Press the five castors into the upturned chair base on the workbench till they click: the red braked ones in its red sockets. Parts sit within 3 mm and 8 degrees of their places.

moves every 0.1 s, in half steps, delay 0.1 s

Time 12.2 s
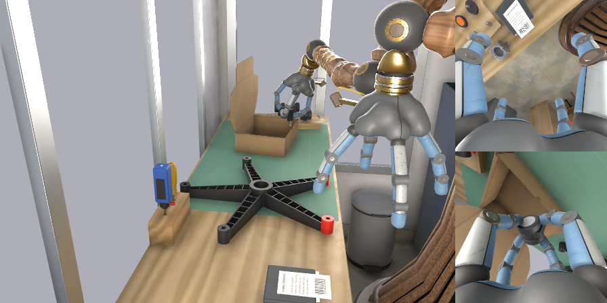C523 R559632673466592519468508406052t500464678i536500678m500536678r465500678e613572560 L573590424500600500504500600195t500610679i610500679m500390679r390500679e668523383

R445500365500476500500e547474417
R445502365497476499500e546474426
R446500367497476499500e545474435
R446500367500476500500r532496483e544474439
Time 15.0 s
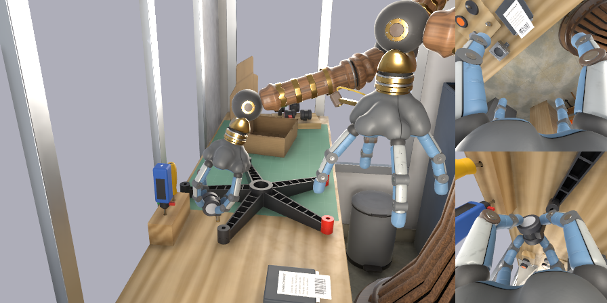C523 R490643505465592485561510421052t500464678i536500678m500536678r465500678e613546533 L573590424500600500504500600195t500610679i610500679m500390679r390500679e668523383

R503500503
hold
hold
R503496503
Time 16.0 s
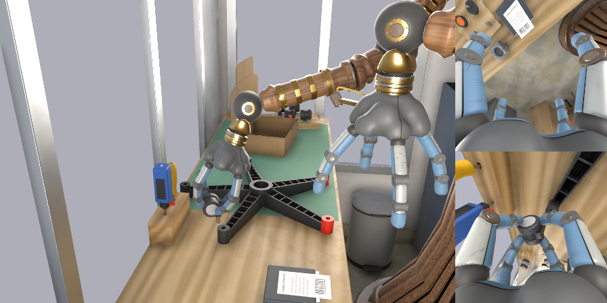C523 R490643505465592485561510421052t500464678i535500678m499536678r465500678e613546533 L573590424500600500504500600195t500610679i610500679m500390679r390500679e668522383

R510500503499500503500
R514502503
R517504505499500503500
R514502503497500503500
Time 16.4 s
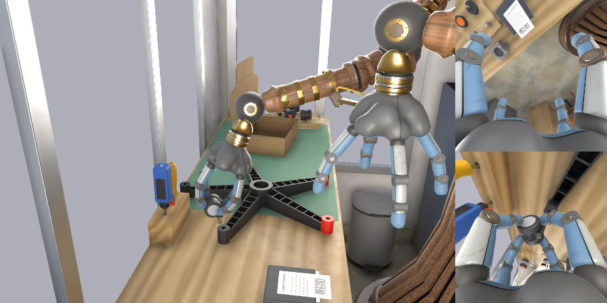C523 R491644505464592484561510421052t500464678i535500678m499536678r465500678e616548532 L573590424500600500504500600195t500610679i610500679m500390679r390500679e668522383

R514504503497500503500
R512504504
R510506503499500503500
R507508502
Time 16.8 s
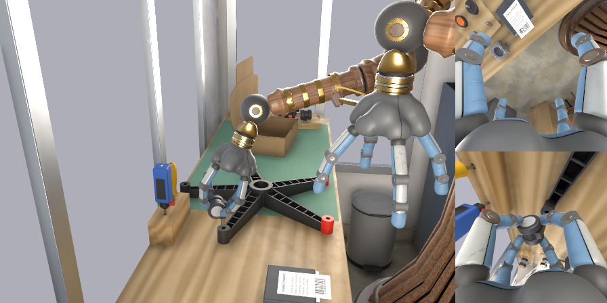C523 R494646506462591483561510421052t500464678i535500678m499536678r465500678e620550531 L573590424500600500504500600195t500610679i610500679m500390679r390500679e668522383

R503508503t500524488i466503481m498465482r532497484
R501508502
R503512501
R503516503
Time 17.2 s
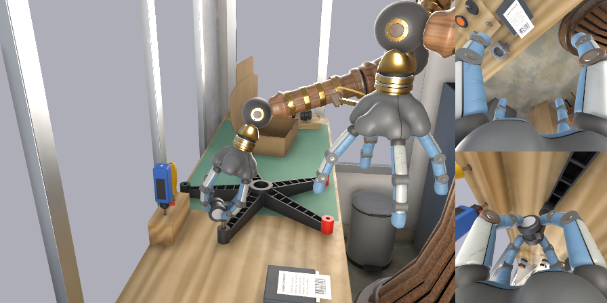C523 R494648505462591482561510421052t500465678i535500678m499536678r465500678e619551533 L573590424500600500504500600195t500610679i610500679m500390679r390500679e668522383

R503514503
R503512503e484496508
R503506503e484494504
Re491498503
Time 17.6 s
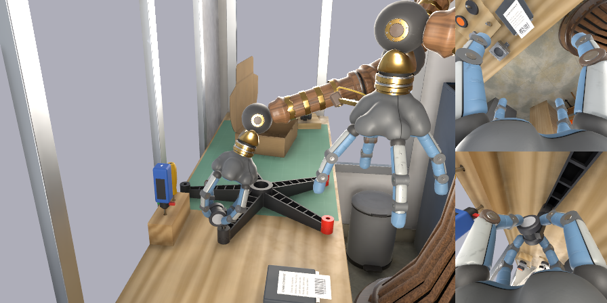C523 R494652505462591482561510421052t500465678i535501678m499536678r465500678e618551534 L573589424500600500504500600195t500610679i610500679m500390679r390500679e668522383

hold
hold
R503510501
R501522502
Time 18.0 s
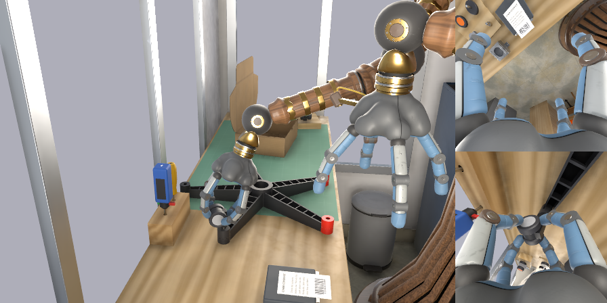C523 R494652505462591482561510421052t500465678i535501678m499536678r465500678e617551534 L573590424500600500504500600195t500610679i610500679m500390679r390500679e668522383

R503528501i467502482m500466482r533498483
R503534501
R504532501t500523489i469500484m503466482r535501481
R503528501
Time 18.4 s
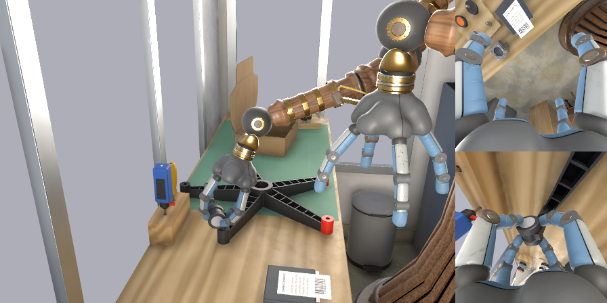C523 R493654505460590482560511421051t500465678i534500676m497535677r463499679e616552536 L573589425500600500504500600195t500610679i610500679m500390679r390500679e668523383

R504516501
R505502502
R506494504
R505488502
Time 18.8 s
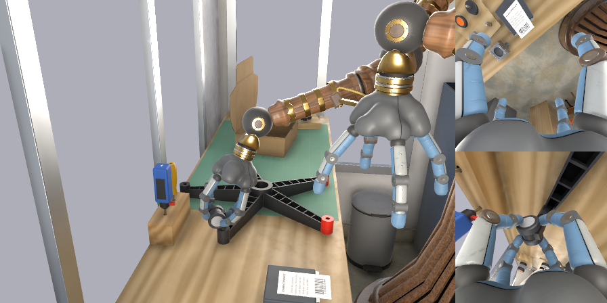C523 R493653505461590483560510421052t500464678i534500677m497536677r464499679e617552535 L572590424500600500504500600195t500610679i610500679m500390679r390500679e668523383

R505488502
R505488502i467500482
hold
hold
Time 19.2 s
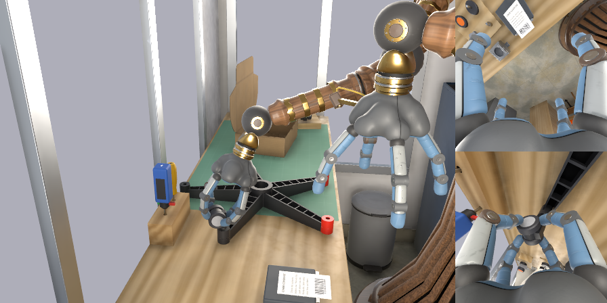C523 R494653505461591482560510421052t500464678i535500677m498536678r464499678e618552534 L572589424500600500504500600195t500610679i610500679m500390679r390500679e668522383

hold
R503496503t500518492i474500487m501473487r526500487
R503500503t500506498i491500497m500490497r509500497
Rt500499500i501500500m500501500r499500500
